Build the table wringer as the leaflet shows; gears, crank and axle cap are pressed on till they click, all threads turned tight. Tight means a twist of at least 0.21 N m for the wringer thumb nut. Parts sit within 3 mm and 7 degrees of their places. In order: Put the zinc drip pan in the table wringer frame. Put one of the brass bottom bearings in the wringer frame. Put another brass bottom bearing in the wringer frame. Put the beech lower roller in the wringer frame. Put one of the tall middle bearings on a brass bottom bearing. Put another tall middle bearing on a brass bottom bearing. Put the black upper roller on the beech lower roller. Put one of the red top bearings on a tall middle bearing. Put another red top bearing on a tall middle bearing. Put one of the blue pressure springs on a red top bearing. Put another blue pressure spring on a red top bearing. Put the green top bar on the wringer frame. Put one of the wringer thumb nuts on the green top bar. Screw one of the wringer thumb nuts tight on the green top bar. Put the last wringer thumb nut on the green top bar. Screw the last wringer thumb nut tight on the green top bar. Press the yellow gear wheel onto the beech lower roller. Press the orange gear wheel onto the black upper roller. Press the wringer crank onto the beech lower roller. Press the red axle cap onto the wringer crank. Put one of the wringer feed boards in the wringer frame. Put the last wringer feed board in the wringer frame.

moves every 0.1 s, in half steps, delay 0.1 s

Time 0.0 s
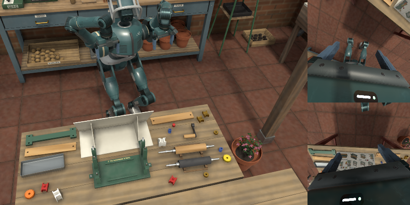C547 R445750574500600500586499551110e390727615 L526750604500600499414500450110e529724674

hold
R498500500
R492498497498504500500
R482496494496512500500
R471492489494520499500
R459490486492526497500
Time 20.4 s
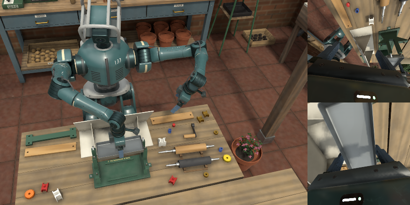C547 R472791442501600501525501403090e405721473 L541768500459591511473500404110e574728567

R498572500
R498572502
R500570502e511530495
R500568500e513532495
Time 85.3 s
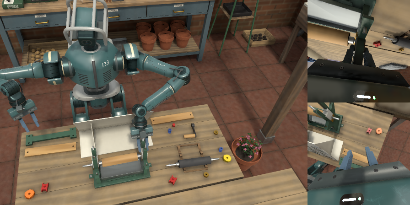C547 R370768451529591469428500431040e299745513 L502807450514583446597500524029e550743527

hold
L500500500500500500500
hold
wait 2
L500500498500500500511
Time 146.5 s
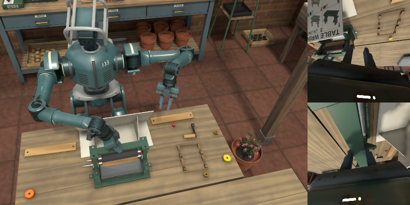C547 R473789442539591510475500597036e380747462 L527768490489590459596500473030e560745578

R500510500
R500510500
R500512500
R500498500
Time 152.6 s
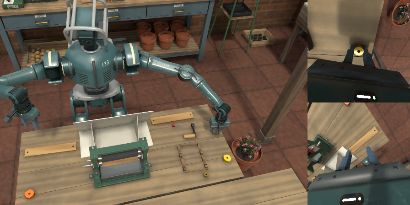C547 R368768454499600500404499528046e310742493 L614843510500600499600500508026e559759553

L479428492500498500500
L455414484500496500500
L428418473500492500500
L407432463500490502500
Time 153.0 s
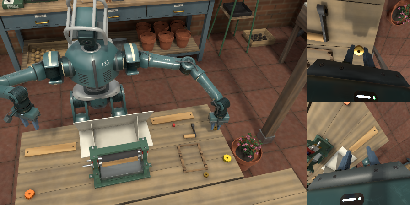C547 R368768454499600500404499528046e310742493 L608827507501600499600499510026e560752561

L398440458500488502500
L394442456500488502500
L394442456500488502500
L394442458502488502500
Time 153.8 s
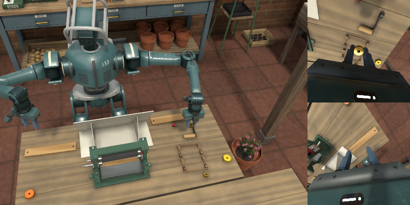C547 R368768454499600500404499528046e310741493 L564802490501600499596499527026e561746567

L394442458502488502500
L394442458500488502500
L392446456500486502500
L392450456500486502500
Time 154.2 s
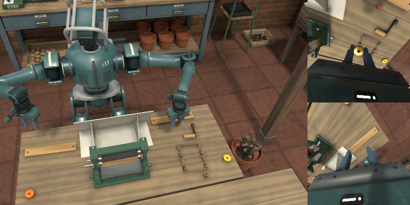C547 R368768454499600500404499528046e310742493 L542790481500600499594500535026e560741556

L390456455500488500500
L388462455500488500500e469464421
L386468453500486500500e460462416
L386474453500486502500
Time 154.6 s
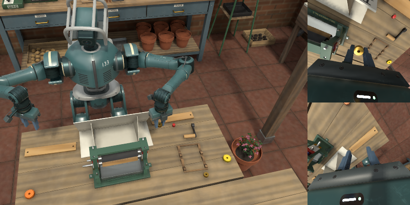C547 R368768454499600500404499528046e310742493 L518781472501600499590500544026e555735540

L384480453500486502500
L384480453500486502500
L384482453500486500500
L382484453498486500500
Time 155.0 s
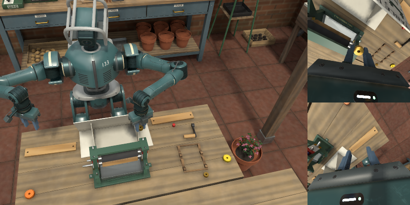C547 R368768454499600500404499528046e310742493 L494776462500600499585501553026e543729522

L382484451498486500500e414478428
L384484453500488500500e404476433
L384482453500488500500
L384482453498486502500
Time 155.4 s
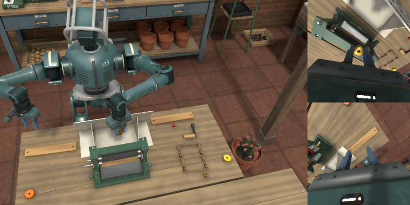C547 R368768454499600500404499528046e310742493 L469773452501600499579500561026e525724506

L384484453498486502500
L392492456498488500500
L413516464498490500500
L440540474498492500500
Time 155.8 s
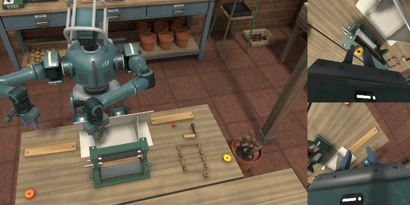C547 R368768454499600500404499528046e310742493 L445771442500600499573501568026e501723496

L471552485
L491546493
L498526498
hold
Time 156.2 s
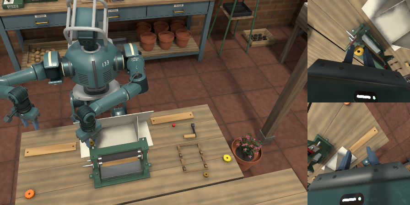C547 R368768454499600500404499528046e310742493 L439780439500600498571501570026e493728493

hold
hold
L502502500
L504506500502500500500
L504510500
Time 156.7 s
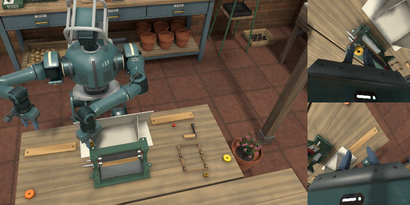C547 R368768454499600500404499528046e310742493 L439781439500600498571501570026e493728493

L504512500502502500500
L502512500
L500512500
L500512500
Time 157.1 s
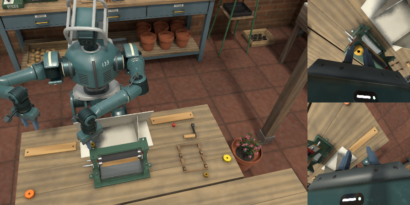C547 R368768454499600500404499528046e310742493 L440783439500600499572500569026e494730492

L500512500
L500498500
hold
hold
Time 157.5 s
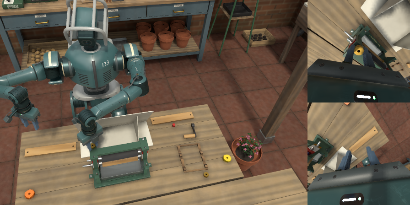C547 R368769453499600500404499528046e310742493 L440785440500600500572500569026e494731492

hold
hold
hold
hold
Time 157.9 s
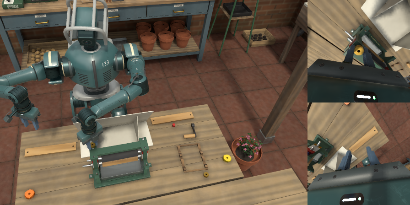C547 R368768454499600500404499528046e310742493 L440784440500600499572501570026e494730492

L500504500
L500506500
L500508500
L500506500
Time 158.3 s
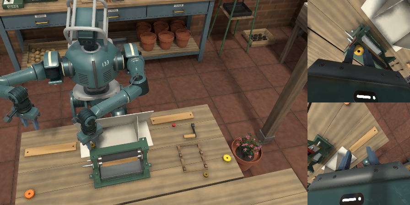C547 R368768454499600500404499528046e310742493 L440785439500600499572500569026e494730492

L500506500
L500506500
L500506498
hold
hold
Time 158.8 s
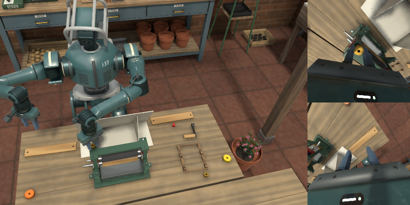C547 R368768454499600500404499528046e310742493 L440785440500600500572500570026e494731492

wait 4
L500504496
L498506498
hold
L498506500
hold
L500504500
L500504502
L500506502
L502506500
L504506500
hold
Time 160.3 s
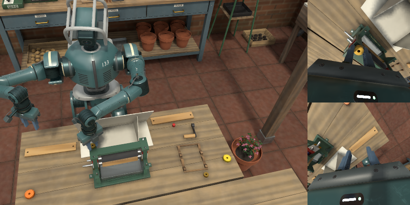C547 R368768454499600500404499528046e310742493 L440785440500600499572500569026e494731492

L502506498
L504506496
hold
L502506496
L501506494
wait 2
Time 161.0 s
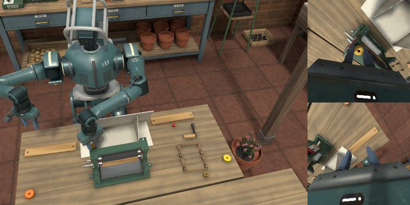C547 R368768454499600500404499528046e310742493 L440785440500600500572500569026e494731492

L499506494
L497506494
L496506496
L496506498
L498506500
L498506502
L500506504
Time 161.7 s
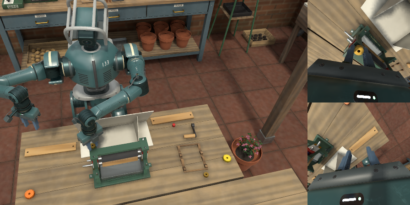C547 R368768454499600500404499528046e310742493 L440785440500600499572500570026e494731492

L500506504500502500500
L502506504
hold
L502504502
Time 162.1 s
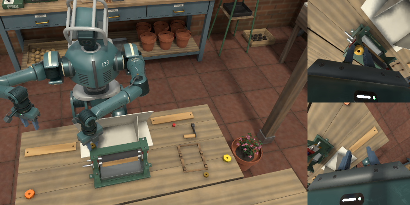C547 R368768454499600500404499528046e310742493 L440785440500600499572501569026e494731492

L500506504
L501506506
L503506508
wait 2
L502506504
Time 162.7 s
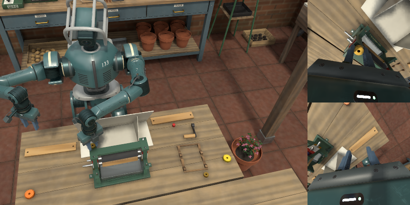C547 R368769453499600500404499528046e310742493 L440785440500600499572501569026e495731492

L500506502
hold
L500502500
L500500500
L498498498
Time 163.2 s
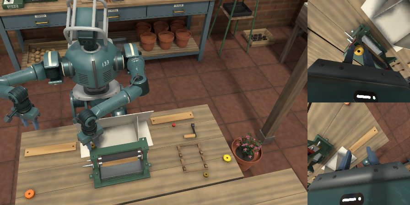C547 R368768454499600500404499528046e310742493 L440785440500600499572501569026e494731492

L498500498
L498502498
L498506498500502500500
L498508498
hold
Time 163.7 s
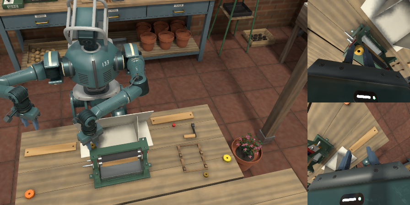C547 R368768454499600500404499528046e310742493 L440785440500600499573500569026e494731492

L500508500
L500506498
L502506498
hold
L506506499
hold
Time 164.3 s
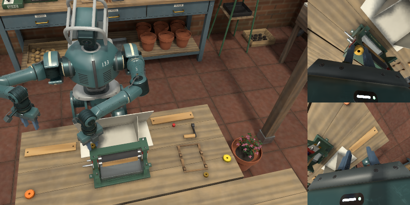C547 R368768454499600500404499528046e310742493 L440785440500600499573501568026e494731492

L508506497
L513506495
hold
L515506493
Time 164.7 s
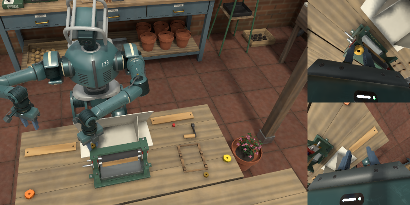C547 R368768454499600500404499528046e310742493 L440785439499600499574501568026e495731492

L513506493
L511506495500500498500
L509506495
L506508497500500498500
L504506498500500500500
L502506498
